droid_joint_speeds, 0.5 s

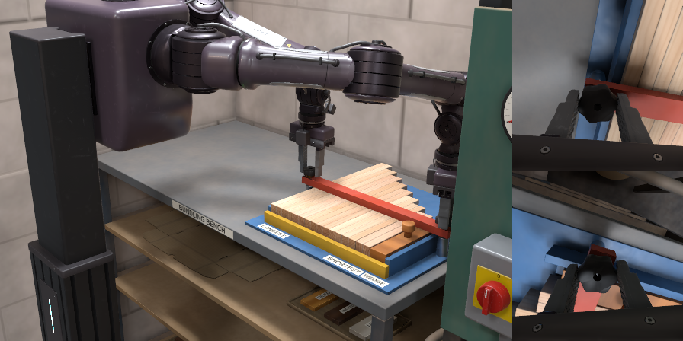R joints 88 58 -104 65 -75 5 -16, 527 -471 95, 0 0 -100, -92 -39 0, 40. L joints 97 -11 -124 60 -61 23 -9, 530 -69 95, 0 0 -100, 10 -99 0, 39. Torso joints 815. Base. Camera -595 -1144 685, 61 70 -36, 75 -66 -1

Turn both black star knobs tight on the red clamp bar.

[0.09, 0.00, -0.12, 0.02, 0.02, 0.05, -0.72, 0.73, 0.02, -0.01, 0.01, -0.01, -0.02, 0.00, 0.81, 1.00, -0.009, 0.000, 0.000, 0.000]
